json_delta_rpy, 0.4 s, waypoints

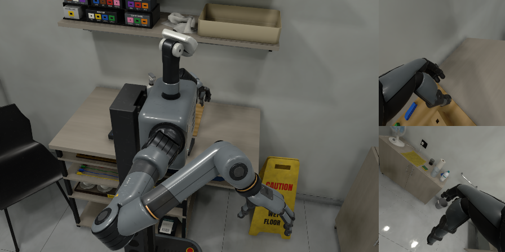R 390 -409 1328, 0 0 -100, 100 0 0, 96, tips 17 -13 122, 29 106 123, 6 107 125, -18 107 121. L 115 712 943, 13 -6 -99, -38 -92 0, 45, tips 17 -16 123, 26 -77 124, 6 -78 124, -13 -40 66. Base. Camera 255 -988 2051, -11 79 -61, 99 16 4

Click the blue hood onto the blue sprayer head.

{"right": {"position": {"x": 0.1, "y": -0.3, "z": 0.2}}, "left": {"position": {"x": -82.1, "y": 47.4, "z": -32.4}, "rotation": {"roll": -0.2, "pitch": -1.3, "yaw": 16.3}, "grip": 0.48, "thumb": {"thumb_x": -0.8, "thumb_y": 0.6, "thumb_z": 0.0}, "index": {"index_x": 0.0, "index_y": 0.2, "index_z": 0.0}, "middle": {"middle_x": 0.0, "middle_y": 0.2, "middle_z": -0.1}, "ring": {"ring_x": -0.1, "ring_y": 0.1, "ring_z": -0.3}}, "base": {"forward": 0.5, "left": 0.0, "turn_left": 0.0}}
